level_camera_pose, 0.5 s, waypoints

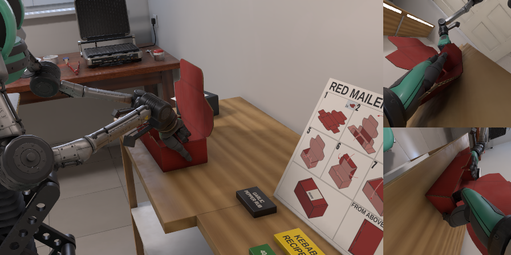R -52 513 1092, 54 84 7, -32 13 94, 5, tips 14 38 122, 23 59 123, 6 57 123, -10 43 54, -22 42 50. L -143 556 1330, 37 75 -54, -25 64 72, 30, tips 56 -104 74, 26 -145 96, 4 -153 102, -17 -144 98, -40 -124 84. Base. Camera 543, -3 36 93, 100 8 0
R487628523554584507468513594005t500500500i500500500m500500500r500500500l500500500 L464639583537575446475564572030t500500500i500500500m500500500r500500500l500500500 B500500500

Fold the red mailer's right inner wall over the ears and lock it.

R487633522553585503468517593000t503509497i500500501m500497500r500499502l501500500 L464641582536577447474562574027t500500501i506507507m501500500r498505506l500500501 B500501500
